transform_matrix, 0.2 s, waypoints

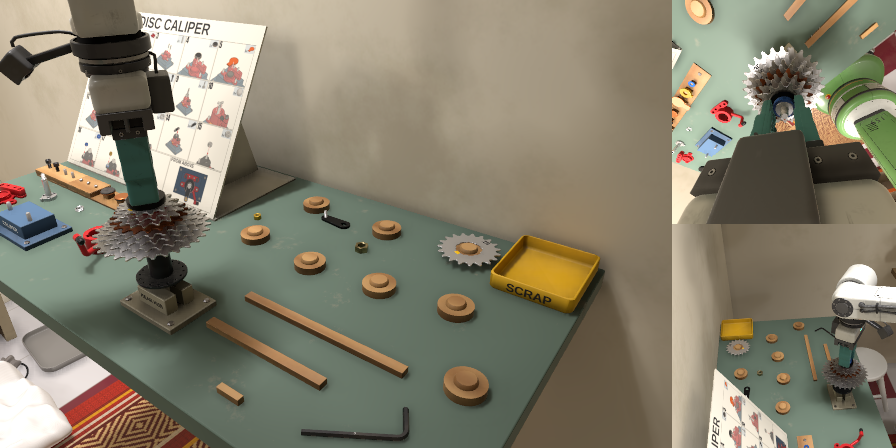R 580 206 158, 0 0 -100, -43 -90 0, 27. Base. Camera 363 -317 395, 60 63 -48, 71 -70 -2
matrix: 0.905 -0.426 0.001 0.580 -0.426 -0.905 -0.003 0.206 0.002 0.003 -1.000 0.158; gripper: 0.027
base: 0.000 0.000 0.000

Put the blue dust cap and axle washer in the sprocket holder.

matrix: 0.905 -0.426 0.001 0.580 -0.426 -0.905 -0.003 0.206 0.002 0.002 -1.000 0.158; gripper: 0.000
